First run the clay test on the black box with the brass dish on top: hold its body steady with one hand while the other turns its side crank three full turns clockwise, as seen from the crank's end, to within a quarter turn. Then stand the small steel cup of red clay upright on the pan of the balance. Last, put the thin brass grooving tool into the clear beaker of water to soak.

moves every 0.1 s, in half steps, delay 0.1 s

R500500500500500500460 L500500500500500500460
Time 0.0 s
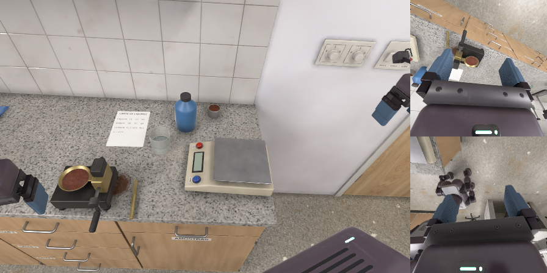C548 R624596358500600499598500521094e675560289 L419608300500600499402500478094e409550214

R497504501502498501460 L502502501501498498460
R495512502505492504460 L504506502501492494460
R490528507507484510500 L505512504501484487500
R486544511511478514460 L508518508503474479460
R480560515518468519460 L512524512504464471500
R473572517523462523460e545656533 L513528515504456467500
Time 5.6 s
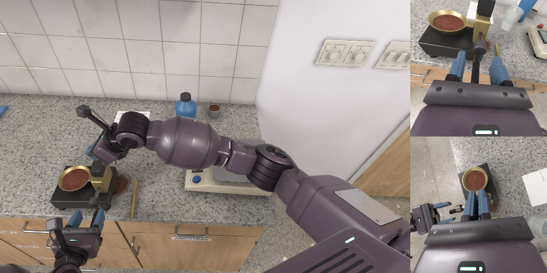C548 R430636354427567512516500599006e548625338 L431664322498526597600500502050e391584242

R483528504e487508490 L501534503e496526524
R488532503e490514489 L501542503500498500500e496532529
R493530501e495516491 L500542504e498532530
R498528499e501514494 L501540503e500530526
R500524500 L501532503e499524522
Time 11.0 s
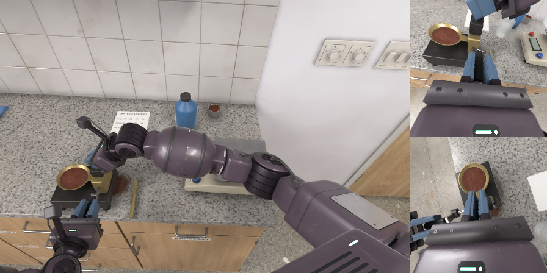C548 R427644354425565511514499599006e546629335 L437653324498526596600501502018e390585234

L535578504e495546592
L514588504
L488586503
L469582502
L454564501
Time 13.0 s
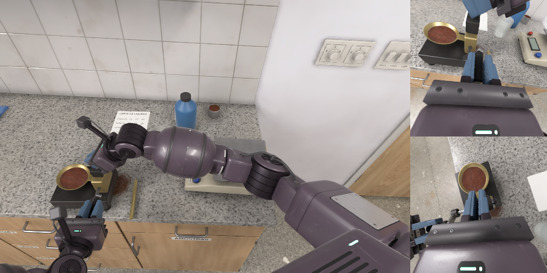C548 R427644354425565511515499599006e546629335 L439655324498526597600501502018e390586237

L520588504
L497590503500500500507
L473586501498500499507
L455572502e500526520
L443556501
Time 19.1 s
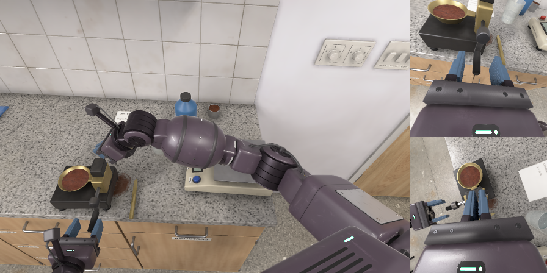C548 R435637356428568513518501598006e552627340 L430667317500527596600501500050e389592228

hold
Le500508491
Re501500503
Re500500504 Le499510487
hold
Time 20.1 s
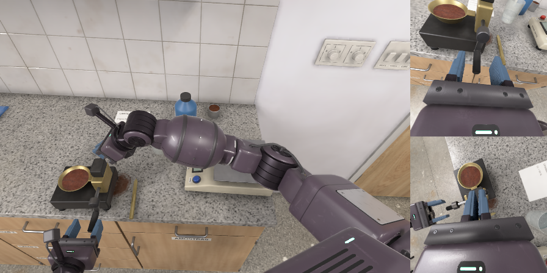C548 R435637357428568513518501598006e552627340 L430667317500527596600501500050e389596223

Le501518478
L500502500500502500500e503520479
Le503520477
Le499530473
Le500536470
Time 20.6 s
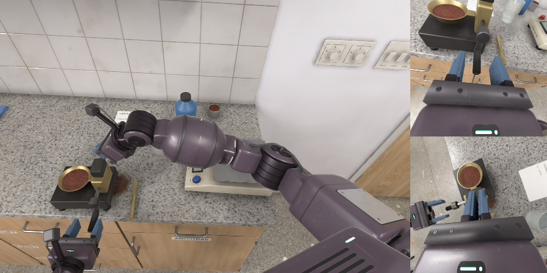C548 R435637356428568513518501598006e552626340 L430667317501527596600501499050e389602217

R500500500500500500540 L500500500500500500497e503538469
R519498511498504499540 L506494496497508503500e505494485
R547488527497510497540 L512478492492518508500
R568484539496514494540 L520470489491528511500e508404527
R574492541494516493540 L525478493488534512500e509422519
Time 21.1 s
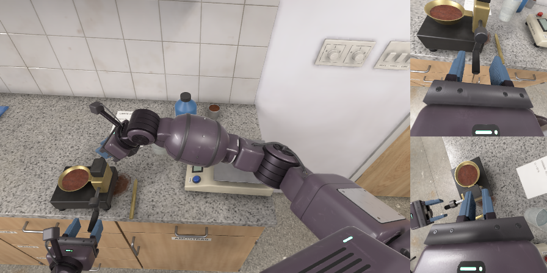C548 R441635360430569515523502597031e558626343 L431664316508531595599504491048e390594216

R573502543494518493538 L524490500485538513500e508458506
R578504547495518491500 L526490505485540515500e505488489
R592502554493520490500 L533486506485550520500e501506483
R604504561491524490500 L535488504483560523500
R600506561491524490500 L532492507484558526500
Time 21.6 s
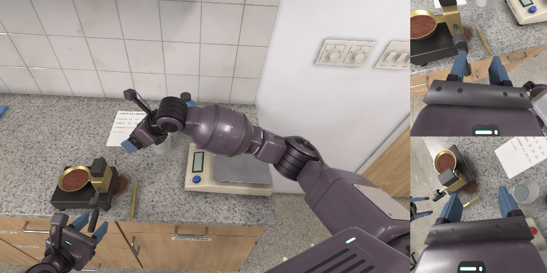C548 R462635372438575523539504592077e574627349 L439660316536545582587514453047e391591214

R586506553493520490500 L526494505488552523500
R574502546495518491500 L523494503489548521500e493534512
R572506545495518491500e550494511 L523496502489546519500
R570508550495518491500e546490509 L522496505490546522500
R569508552494518493500e525492507 L520494504493546521500e493526536
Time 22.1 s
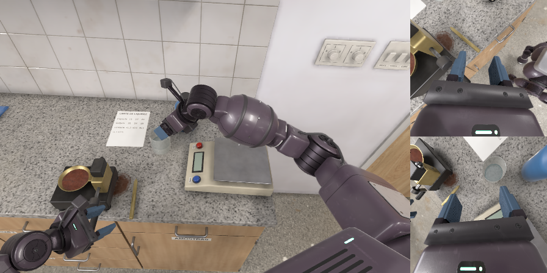C548 R483636385448581529555506583077e588627352 L445659318556562555555521419047e389598219

R565512555494518493500e538496503 L519496502493548521500e494556534
R567516562495518491500 L520500504494550524500e494582539
R567520571495520491500 L521500507495554526500e497590551
R565522576493522490500 L520500509498560530500e503596567
R563530585493522490500 L520500509499566532500e509576585
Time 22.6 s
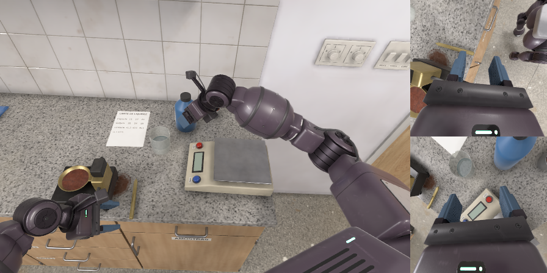C548 R500640400459585533568505573077e596625353 L450658319560576525509524403047e388618230

R566530594493524490500 L520502513500570535500
R566530592493524490500 L519502512503572534500
R565532592491524490500 L515506515505572533500
R561534590492522488500 L511510520510572533500
R555528579495520491500 L509514524514572532500e517504575
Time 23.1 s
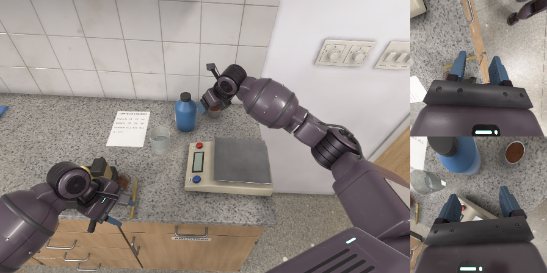C548 R517647423474591533582503557077e594622354 L454659322540591495445520419047e392626253

R546520564497518492500 L507516525517572531500e518498569
R531514544498512495500 L503520528517570531500
R519510530497508497500 L502524529518566530500
R509506515 L499522528517558525500
R503500503 L498518523515550520500
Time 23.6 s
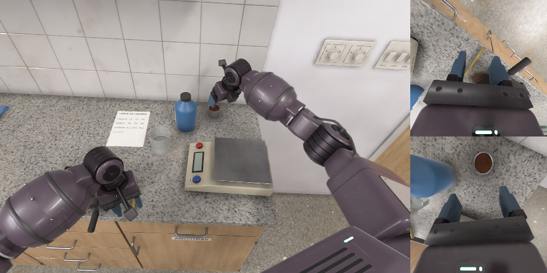C548 R526652437482593532588501547077e588619354 L456665329510599493405507469047e396627267

L497516516511536514500
R500502500 L500512511508522508500
L499506506505510504500
hold
hold
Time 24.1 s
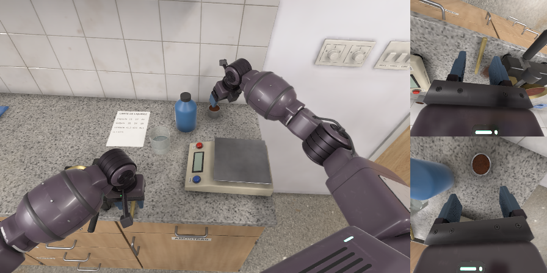C548 R526652437482593533588501547077e588619354 L455667333500600500400500492047e397628269

hold
hold
hold
hold
L502498496
hold
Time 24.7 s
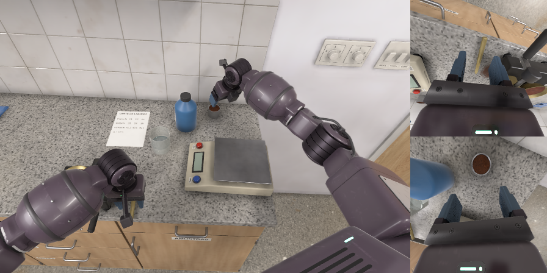C548 R526652437482593533588501547077e588619354 L455667333500600500400500492047e397628269

hold
hold
R500498500
R500496500 L500498500
R500494500503500499500e511506509 L500496500e496502505
R500496500e520516520 Le492508509
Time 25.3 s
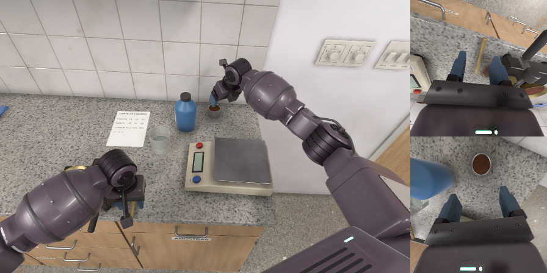C548 R526651437482593533588501547077e589619355 L455667332500600500400500492047e397628269

R502500501e526528526 L500500500e487516514
R501496503e526532531 L499498502e486520516
R500488500e525534533 Le483520519
Re523538536 Le484522521
Re521542537 L500498500e483526523
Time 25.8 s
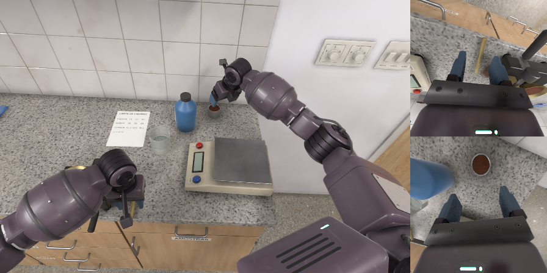C548 R526651436483592534589500547077e595628362 L455667332500600500400500492047e393633274

R501500503e519544537 L500500500e485528524
Re515540535 Le485526524
Re512538533 Le488526523
R500500500e509536530 L500500500e489526521
Re506532527 L500504500e491524520
